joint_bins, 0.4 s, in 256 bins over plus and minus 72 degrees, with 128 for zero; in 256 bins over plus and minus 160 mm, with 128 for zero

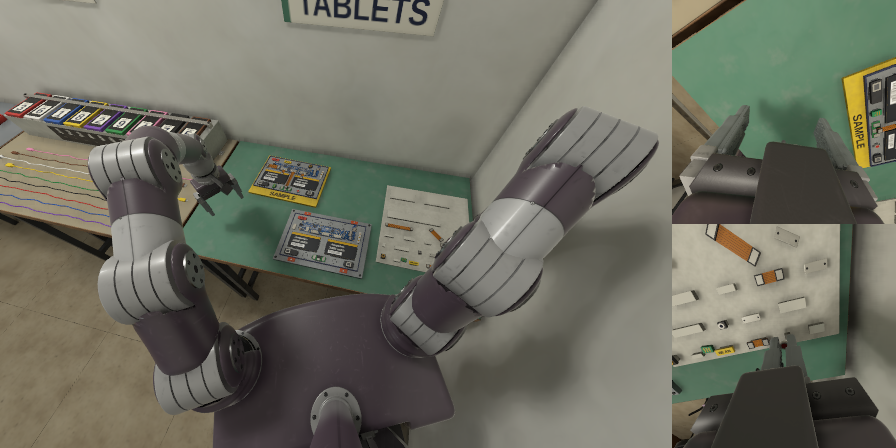R joints 57 12 33 125 -2 10 -28, 200 -401 41, 0 -1 -100, -46 -89 1, 11. L joints 6 40 19 71 0 50 23, 546 242 87, 1 0 -100, 50 -87 1, 94. Torso joints 678. Base. Camera 9 -15 719, 51 -11 -85, -21 -98 0

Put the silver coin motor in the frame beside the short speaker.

102 123 126 130 128 133 154 20 128 128 128 128 128 128 128 255 128 128 128 128
